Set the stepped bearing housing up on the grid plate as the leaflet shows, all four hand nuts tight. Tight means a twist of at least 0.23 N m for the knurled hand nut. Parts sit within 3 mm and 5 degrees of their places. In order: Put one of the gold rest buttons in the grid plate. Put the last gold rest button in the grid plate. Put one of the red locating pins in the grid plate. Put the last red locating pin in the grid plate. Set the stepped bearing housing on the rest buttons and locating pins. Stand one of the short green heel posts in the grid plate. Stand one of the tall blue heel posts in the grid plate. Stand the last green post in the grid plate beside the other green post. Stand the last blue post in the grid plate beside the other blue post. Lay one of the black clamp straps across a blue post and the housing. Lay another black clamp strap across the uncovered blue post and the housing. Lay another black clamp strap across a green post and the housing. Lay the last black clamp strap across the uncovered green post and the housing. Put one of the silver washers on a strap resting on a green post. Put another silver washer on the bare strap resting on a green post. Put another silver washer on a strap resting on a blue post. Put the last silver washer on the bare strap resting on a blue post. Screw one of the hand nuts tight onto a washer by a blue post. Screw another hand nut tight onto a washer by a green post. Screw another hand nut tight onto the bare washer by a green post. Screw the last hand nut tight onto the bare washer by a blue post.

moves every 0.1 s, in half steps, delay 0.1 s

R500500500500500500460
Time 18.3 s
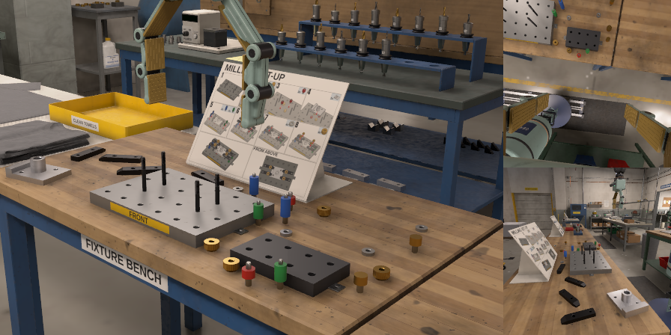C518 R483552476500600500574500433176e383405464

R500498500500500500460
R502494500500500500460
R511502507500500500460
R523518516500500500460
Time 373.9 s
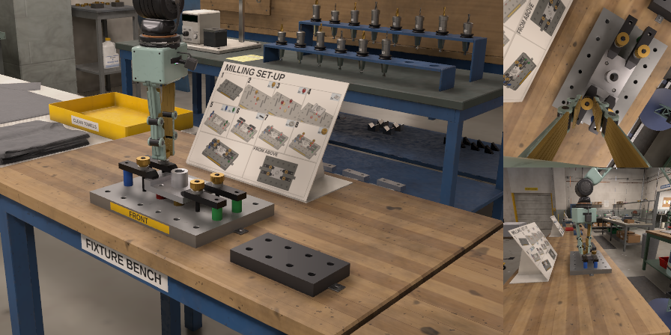C518 R449612633500600500456500410029e398451559

R500500500500582500500
R500500500500582500500
R500500500500582500500
R500500500500582500500
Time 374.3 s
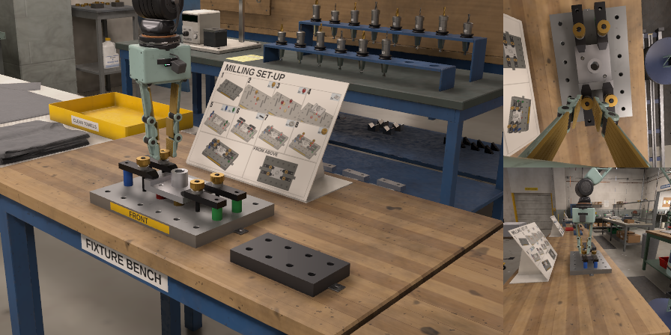C518 R449612633500600500412500452029e398451559

R500500500500580500500
R500500500500580500500
R500500500500578500500
R500500500500552500500
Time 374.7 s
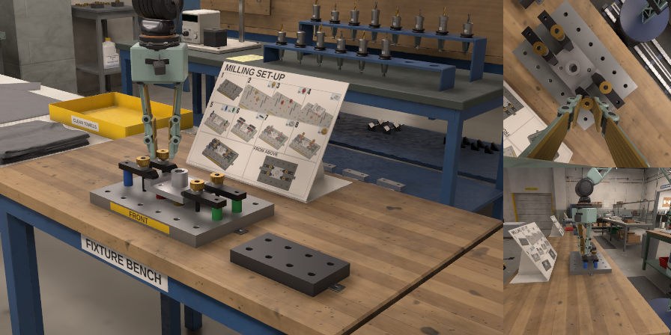C518 R449612633500600500401500510029e398451559

hold
R500500500500502500500
hold
R500500500500500500510
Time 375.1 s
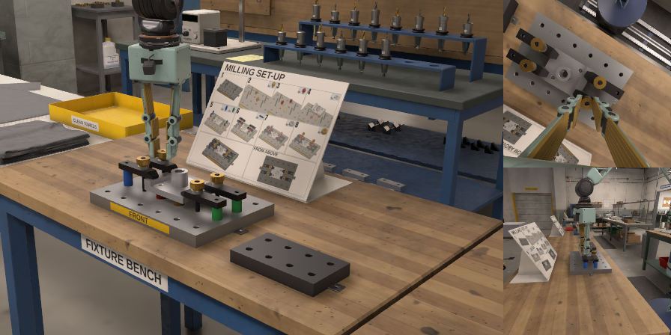C518 R449612633500600500406500533029e398451559

R500500500500500500509
hold
hold
R500500500500496500500
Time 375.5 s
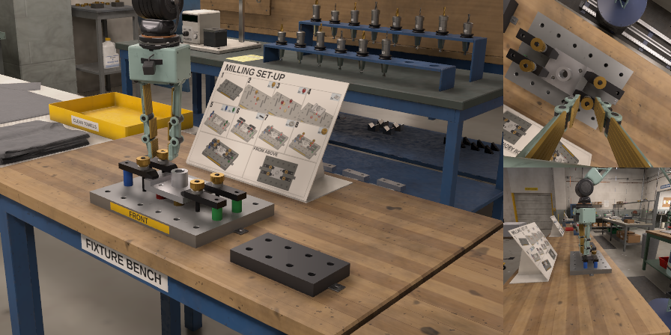C518 R449612633500600500406500533038e398451559

R500500500500470500500
R500500500500438500500
R500500500500420500500
R500500500500418500500
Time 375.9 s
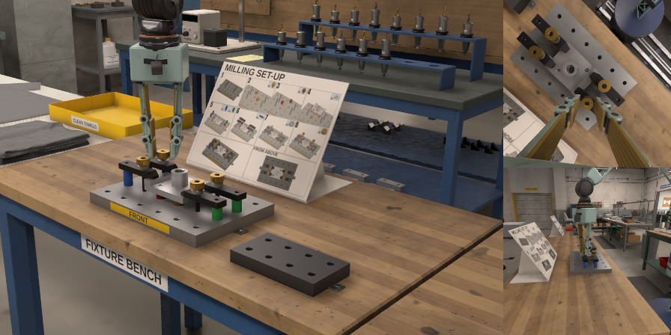C518 R449612633500600500401500511038e398451559

R500500500500418500500
R500500500500418500500
R500500500500418500500
R500500500500418500500
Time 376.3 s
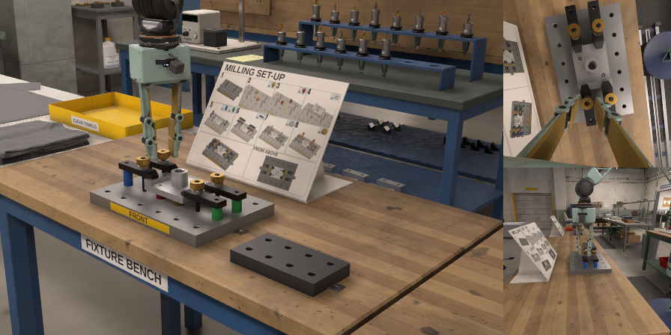C518 R449612633500600500413500451038e398451559

R500500500500418500500
R500500500500420500500
R500500500500420500500
R500500500500418500500
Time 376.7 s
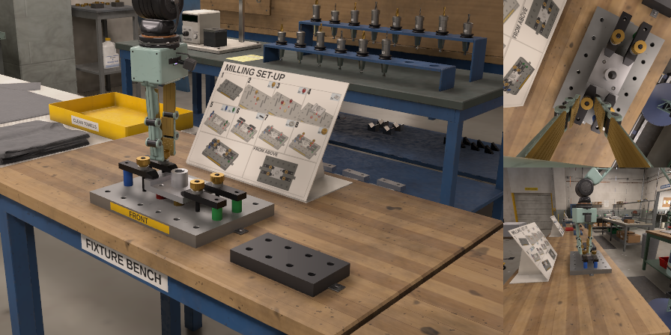C518 R449612633500600500464500407038e398451559

R500500500498418500500
R500500500498420500500
R500500500500418500500
R500500500500418500500
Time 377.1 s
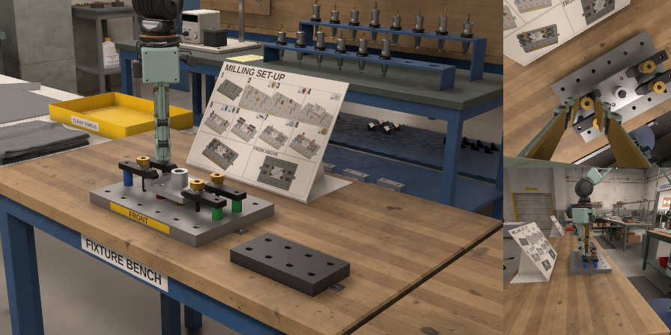C518 R449612633500600500517500401038e398451559

R500500500500420500500
R500500500500418500500
R500500500500418500500
R500500500500418500500
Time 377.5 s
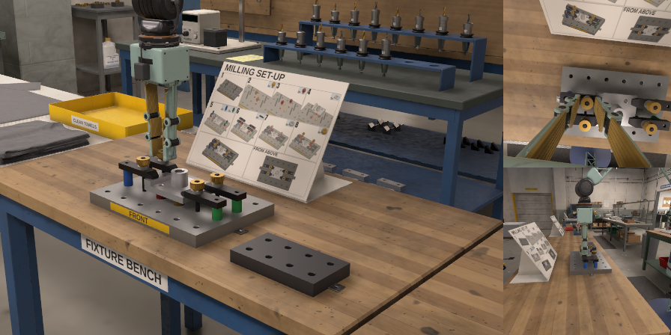C518 R449612633500600500576500435038e398451559

R500500500500418500500
R500500500500420500500
R500500500500420500500
R500500500500418500500
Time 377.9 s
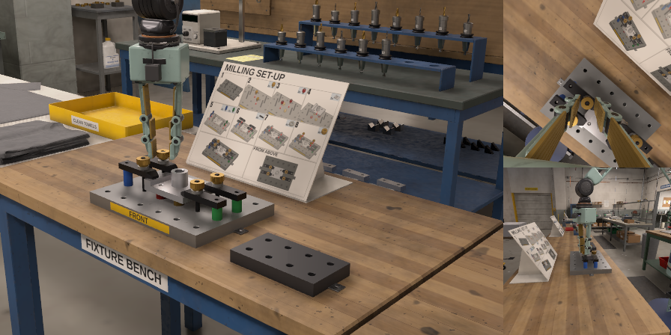C518 R449612633500600500599500483038e398451559

R500500500500418500500
R502500500500418500500
R502500500500418500500
R500500500500420500500
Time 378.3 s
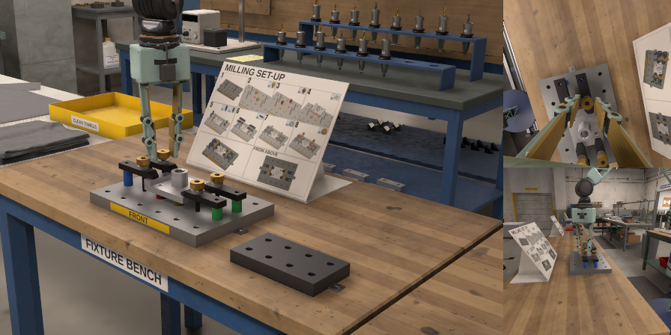C518 R449613633500600500587500550038e398451559

R500500500500420500500
R500500500500418500500
R500500500500418500500
R500500500500418500500
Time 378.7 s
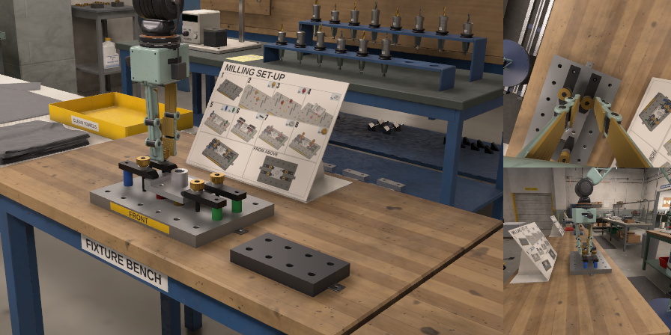C518 R449612633500600500542500591038e398451559

R500500500500418500500
R500500500500420500500
R500498500500420500500
R500500500500418500500
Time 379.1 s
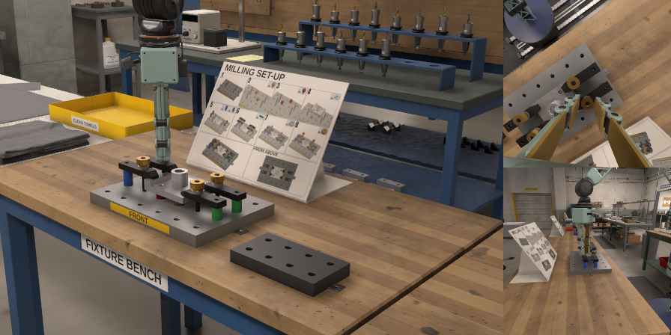C518 R449612633500600500483500599038e398451559

R500500500500418500500
R500500500500434500500
R500500500500466500500
hold
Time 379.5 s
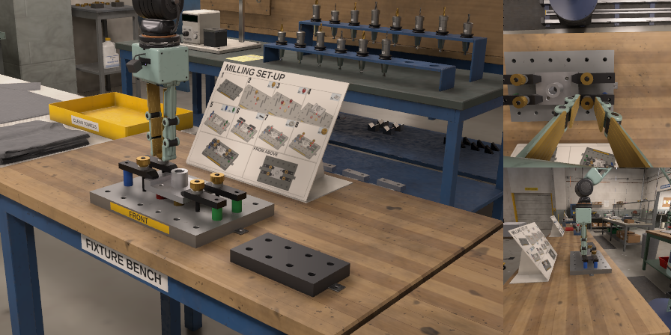C518 R449612633500600500438500578038e398451559

hold
R500500500500500500462
hold
hold
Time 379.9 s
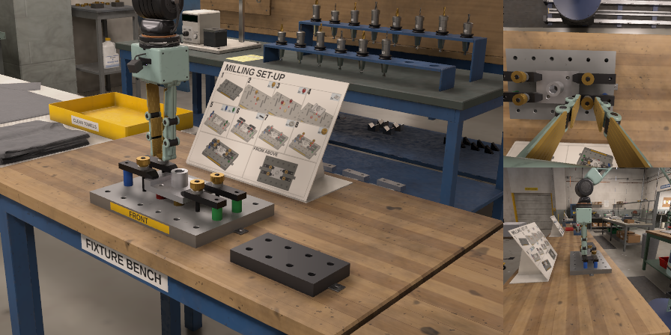C518 R449612633500600500434500575031e398451559

hold
hold
hold
R500500500500516500500
R500500500500548500500
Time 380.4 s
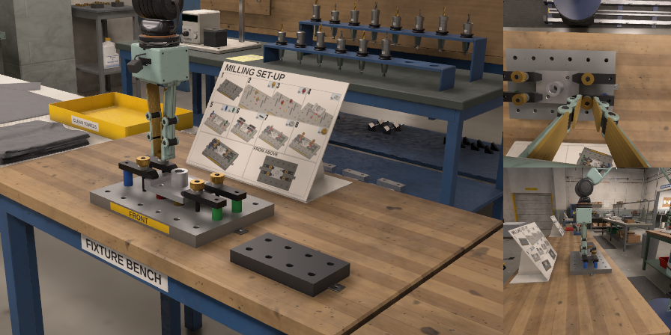C518 R449612633500600500434500575029e398451559

R500500500500574500500
R500500500500582500500
R500500500500582500500
R500500500500582500500
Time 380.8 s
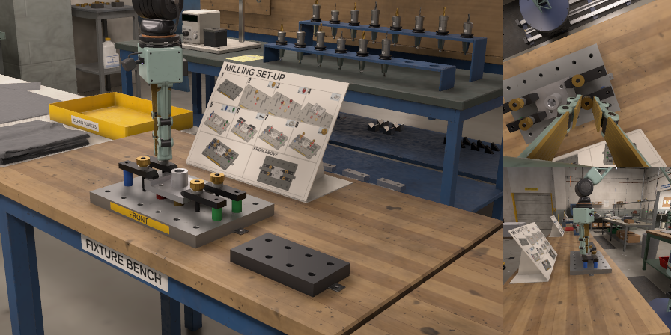C518 R449612633500600500468500595029e398451559

R500500500500582500500
R500500500500580500500
R500500500500580500500
R500500500500582500500
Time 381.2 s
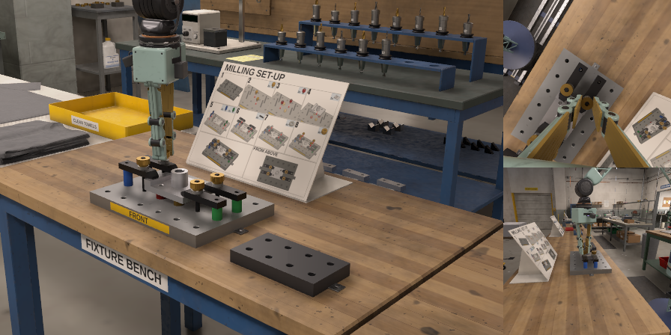C518 R449612633500600500536500593029e398451559

R500500500500582500500
R500500498500582500500
R500500498500582500500
R500500500500582500500
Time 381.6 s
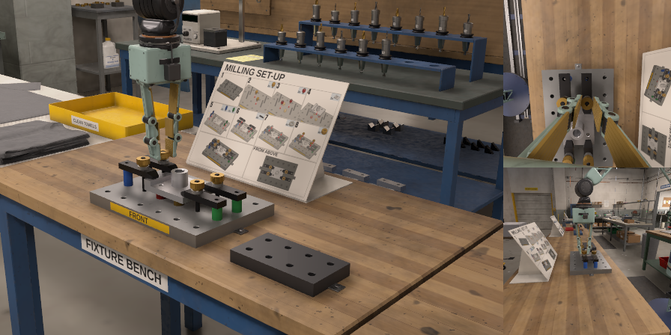C518 R449612633500600500583500556029e398451559

R500500500500582500500
R500500500500582500500
R500500498500582500500
R500500498500580500500
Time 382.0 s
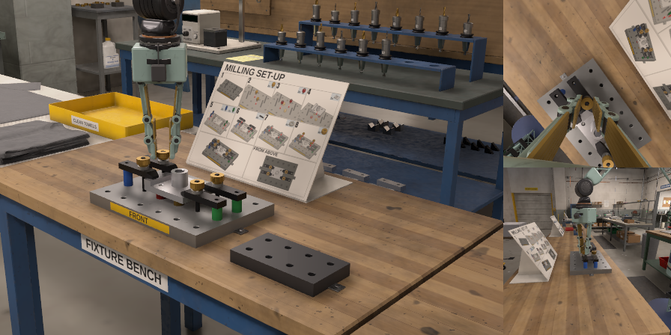C518 R449613633500600500600500497029e399452559

R500500498500582500500
R500500500500582500500
R500500500500582500500
R500500500500582500500
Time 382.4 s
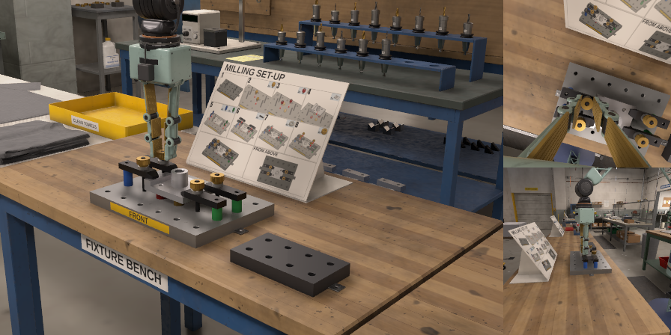C518 R449613633500600500585500447029e399451559

R500500498500582500500
R500500500500582500500
R500500500500582500500
R500500500500580500500
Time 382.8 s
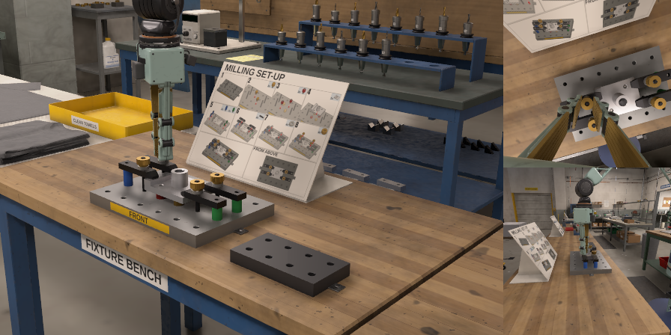C518 R449613633500600500531500405029e398451559

R500500500500580500500
R500500500500582500500
R500500500500582500500
R500500500500582500500
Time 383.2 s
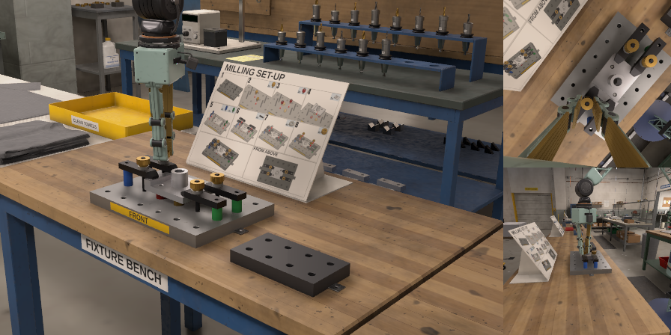C518 R449613633500600500471500404029e398451559

R500500500500582500500
R500500500500582500500
R500500500500582500500
R500500500500582500500
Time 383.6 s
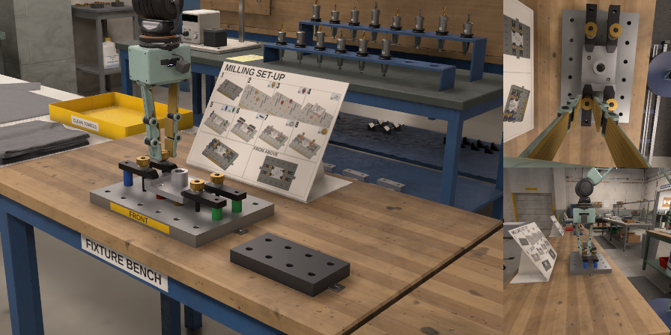C518 R449613633500600500426500433029e398451559

R500500500500582500500
R500500500500582500500
R500500500500582500500
R500500500500578500500
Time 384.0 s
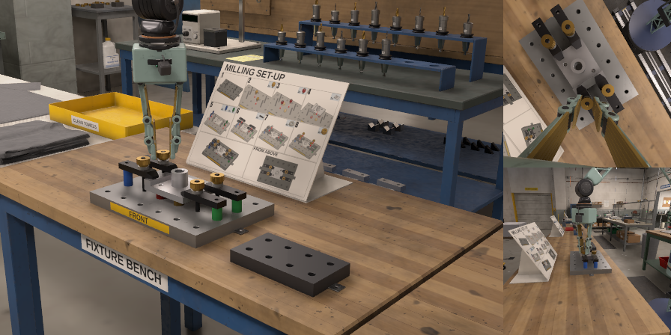C518 R449613633500600500400500495029e398451559

R500500500500550500500
hold
R500500500500502500500
hold
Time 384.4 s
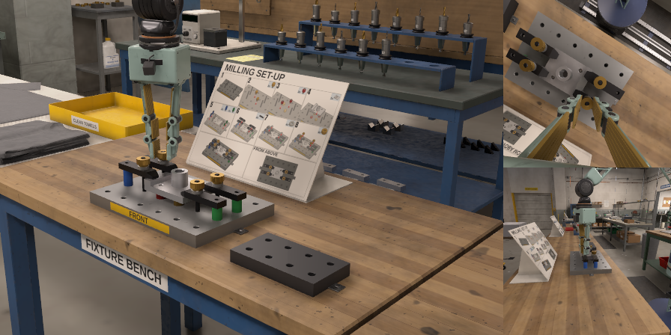C518 R449613633500600500406500533029e398452559

R500500500500500500510
R500500500500500500509
hold
hold
R500500500500496500500
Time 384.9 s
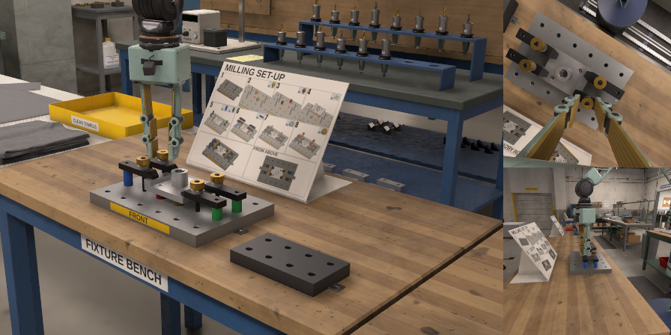C518 R449613633500600500406500533038e398452559

R500500500500470500500
R500500500500438500500
R500500500500420500500
R500500500500418500500
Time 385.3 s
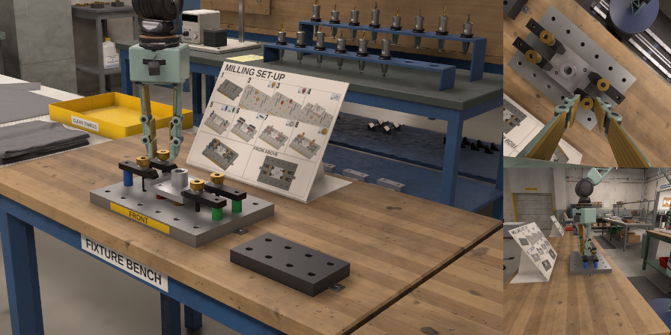C518 R449613633500600500401500511038e398451559

R500500500500418500500
R500500500500418502500
R500500500500418502500
R500500500500418500500
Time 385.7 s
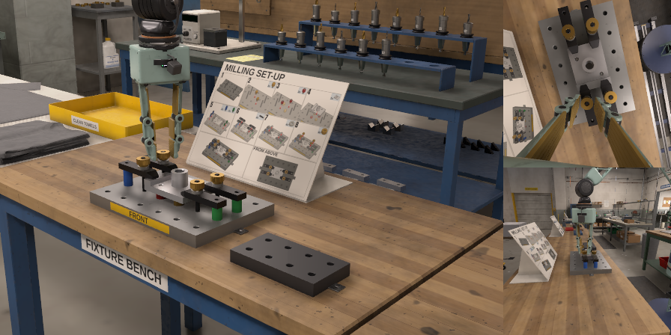C518 R449613633500600500413500451038e398452559

R500500500500420500500
R500500500500420500500
R500500500500418500500
R500500500500418500500
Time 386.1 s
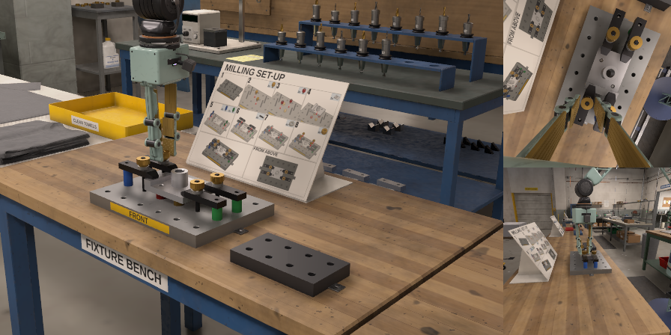C518 R449613633500600500457500410038e399452559

R500500500500420500500
R500502500500418500500
R500498500500418500500
R500500500500418500500
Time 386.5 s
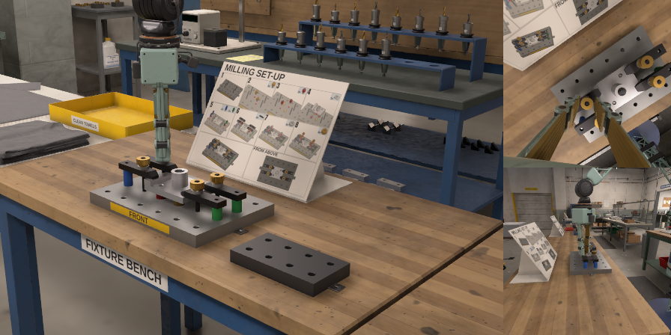C518 R449613633500600500517500401038e398452559

R500500500500420500500
R500500500500420500500
R500500500500418500500
R500500500500418500500
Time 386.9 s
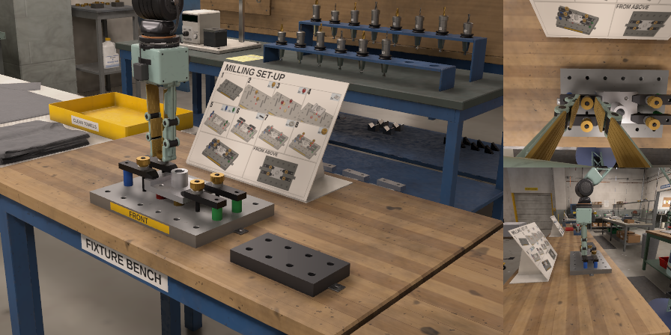C518 R449613633500600500565500424038e398452559

R500500500500418500500
R500500500500420500500
R500500500500420500500
R500500500500418500500
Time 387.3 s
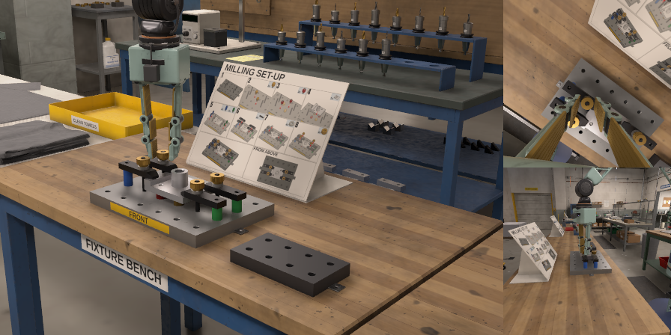C518 R449613633500600500598500483038e398452559

R500500500500418500500
R500500500500418500500
R500500500500420500500
R502500500500420500500
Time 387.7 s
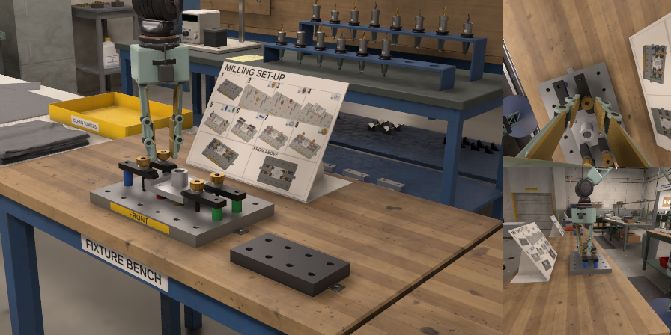C518 R449613633500600500590500543038e398452559

R500500500500418500500
R500500500500418500500
R500500500500418500500
R500500500500420500500
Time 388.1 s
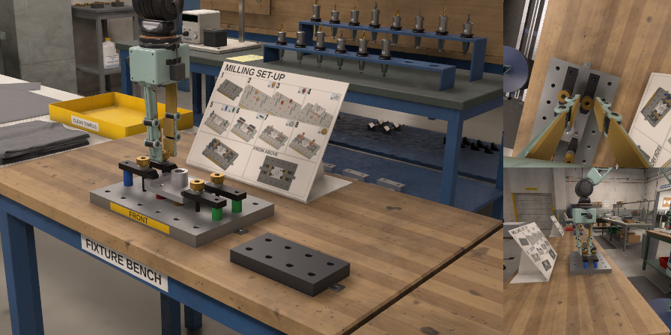C518 R449613633500600500556500583038e398452559

R500500500500420500500
R500500500500418500500
R500500500500418500500
R500500500500418500500
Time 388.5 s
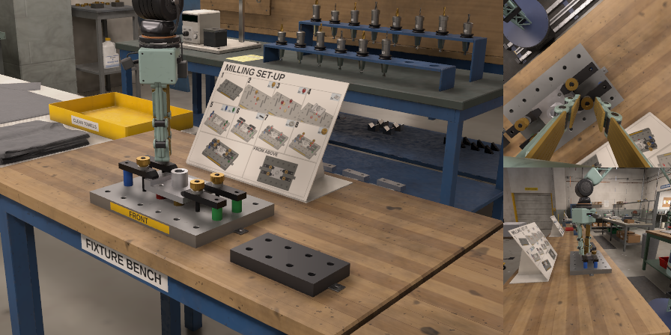C518 R449613633500600500490500599038e398452559

R500500500500418500500
R500500500500434500500
R500500500500466500500
hold
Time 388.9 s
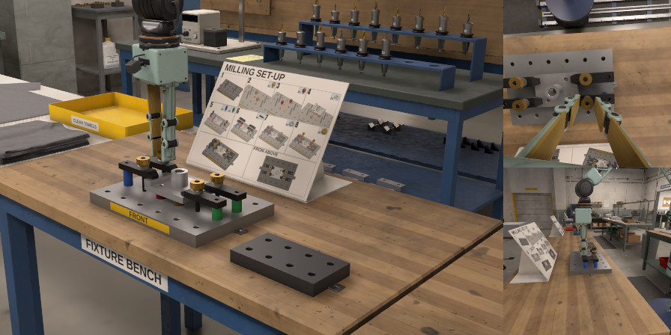C518 R449613633500600500438500578038e398452559

hold
R500500500500502500462
hold
hold
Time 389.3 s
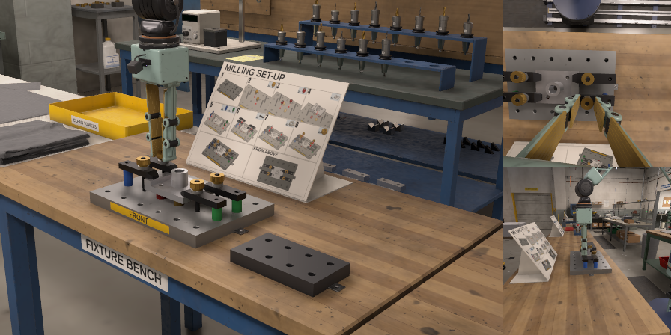C518 R449613633500600500434500576038e398452559

hold
hold
hold
R500500500500516500500
R500500500500548500500
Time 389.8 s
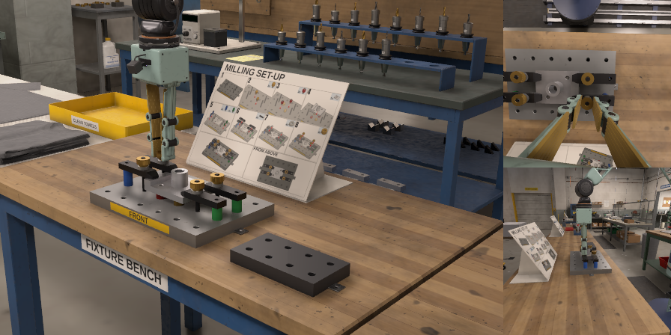C518 R449613633500600500435500576029e398452559

R500500500500572500500
R500500500500580500500
R500500500500582500500
R500500500500582500500
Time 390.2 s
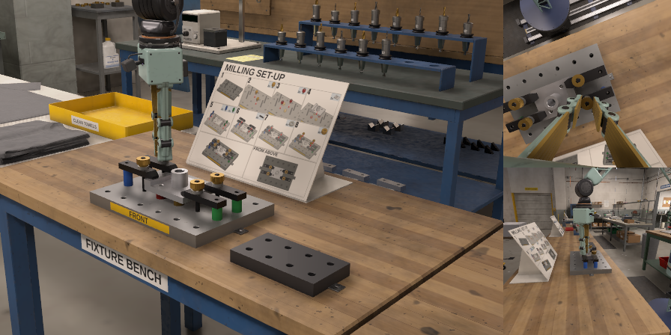C518 R449613633500600500475500597029e398452559

R500500500500582500500
R500500500500582500500
R500500500500582500500
R500500500500582500500
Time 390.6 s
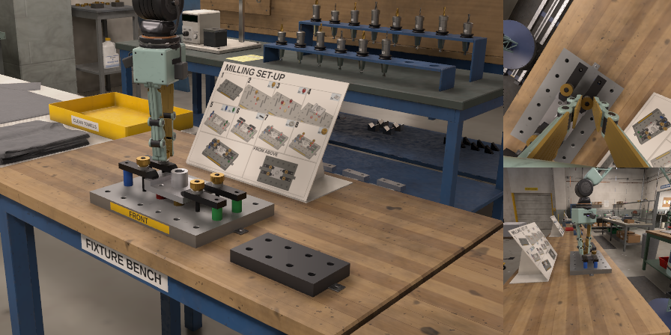C518 R449613633500600500529500596029e398452559

R500500498500582500500
R500500498500582500500
R500500500500580500500
R500500500500582500500
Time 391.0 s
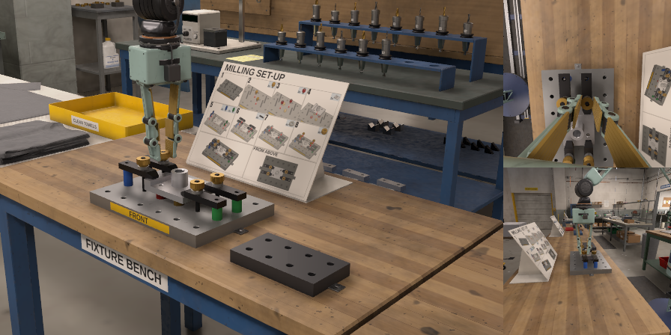C518 R449613633500600500583500555029e399452559

R500500500500582500500
R500500498500582500500
R500500498500580500500
R500500498500582500500
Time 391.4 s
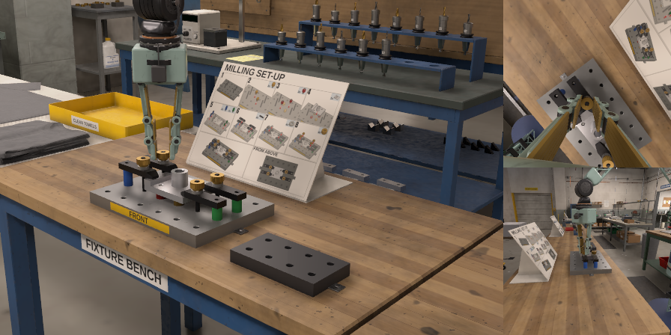C518 R449613633500600500600500497029e399452559

R500500500500582500500
R500500500500582500500
R500500500500582500500
R500500500500582500500
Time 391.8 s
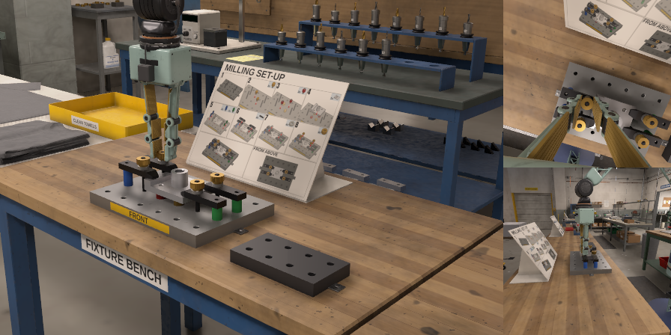C518 R449613633500600500580500440029e399452559

R500500500500580500500
R500500500500580500500
R500500500500582500500
R500500500500582500500
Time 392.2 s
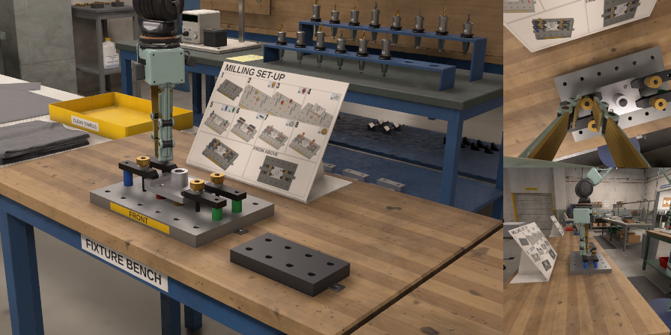C518 R449613633500600500531500405029e399452559

R500500500500582500500
R500500500500582500500
R500500500500582500500
R500500500500582500500
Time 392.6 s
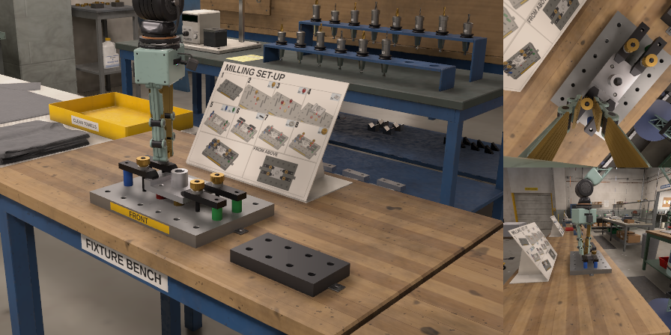C518 R449613633500600500470500404029e399452559

R500500500500582500500
R500500500500580500500
R500500500500582500500
R500500500500582500500
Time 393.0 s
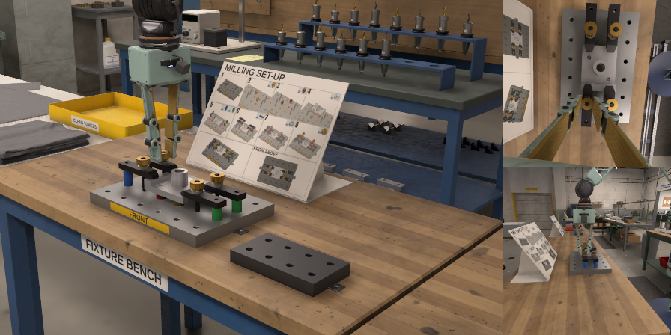C518 R449613633500600500421500439029e399452559

R500500500500582500500
R500500500500580500500
R500500500500582500500
R500500500500578500500
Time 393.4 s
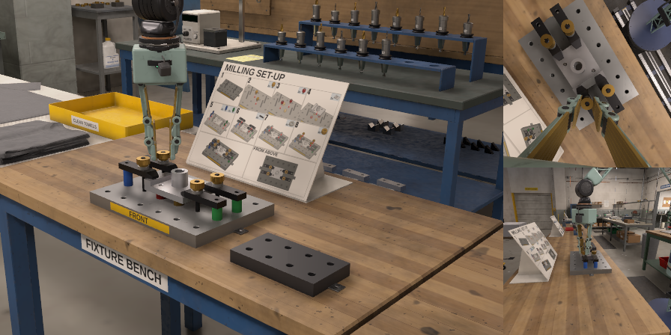C518 R449613633500600500400500495029e398452559

R500500500500550500500
R500500500500520500500
hold
hold
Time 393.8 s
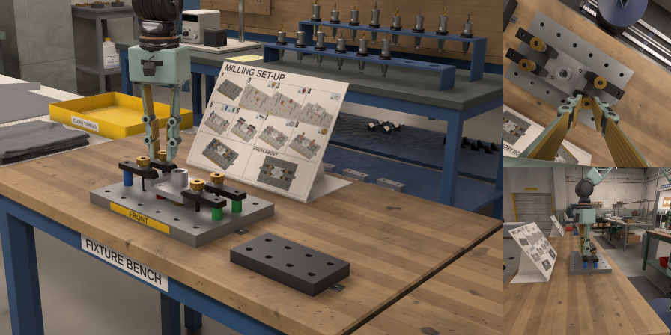C518 R449613633500600500405500533029e398452559

R500500500500498500510
R500500500500498500509
hold
hold
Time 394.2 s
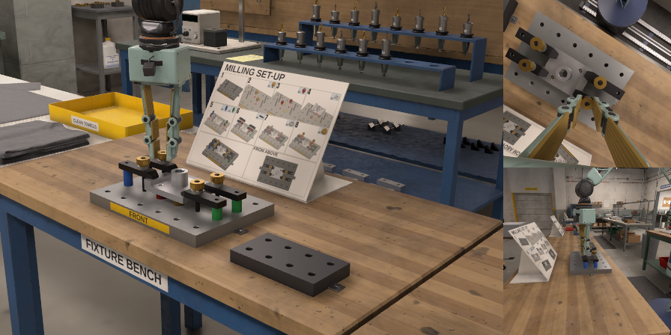C518 R449613633500600500406500533033e398452559

R500498500500498500500
R500500500500470500500
R500500500500438500500
R500500500500420500500
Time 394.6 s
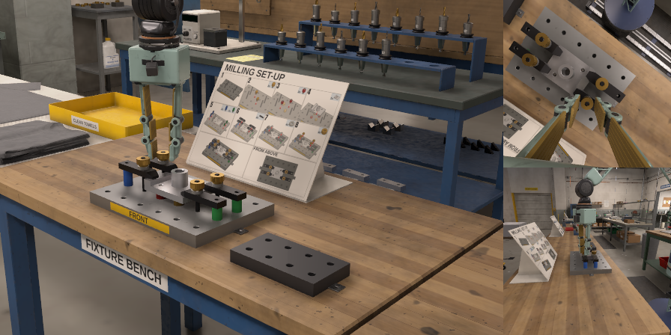C518 R449613633500600500402500518038e398452559

R500500500500418500500
R500500500500418500500
R500500500500418502500
R500500500500418500500
